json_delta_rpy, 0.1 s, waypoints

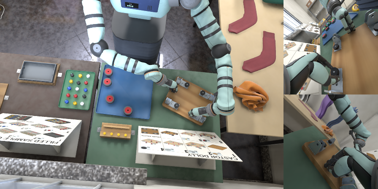R 423 245 26, 6 27 -96, 20 94 27, 0, tips 11 40 100, 20 39 104, 2 41 104. L 555 369 37, 0 0 -100, -26 97 0, 13, tips 15 -21 105, 12 -57 105, 6 -36 55. Base. Camera 841 56 1065, -33 2 -94, -12 99 6

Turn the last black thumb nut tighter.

{"right": {"position": {"x": 0.7, "y": -2.1, "z": -12.8}, "rotation": {"roll": -0.9, "pitch": 0.3, "yaw": -0.1}, "thumb": {"thumb_x": -1.9, "thumb_y": -4.2, "thumb_z": 1.4}, "index": {"index_x": 0.5, "index_y": 1.5, "index_z": 0.8}, "middle": {"middle_x": 0.4, "middle_y": -0.2, "middle_z": 2.0}}, "left": {"position": {"x": -0.8, "y": 1.5, "z": -0.9}, "rotation": {"roll": -0.1, "pitch": 0.1, "yaw": 27.0}, "grip": 0.23, "thumb": {"thumb_x": 0.0, "thumb_y": 5.0, "thumb_z": -1.0}, "index": {"index_x": 0.0, "index_y": -4.0, "index_z": 0.0}, "middle": {"middle_x": 0.0, "middle_y": 0.0, "middle_z": 0.2}}}
